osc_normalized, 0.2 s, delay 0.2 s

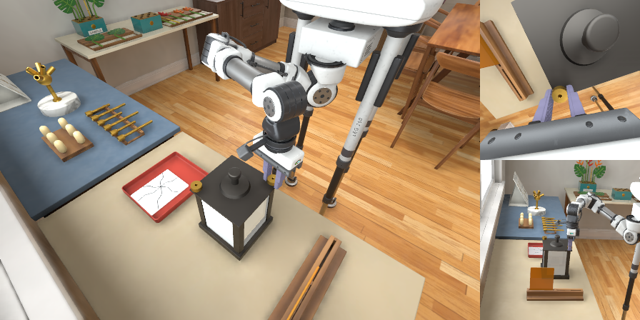R 647 77 206, 0 0 -100, -18 -98 0, 26. Base. Camera 995 247 662, -55 -43 -71, -61 79 -1

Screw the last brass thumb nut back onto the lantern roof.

[0.000, 0.000, 0.000, -0.001, 0.000, -0.701, 0.99, 0.000, 0.000, 0.000]
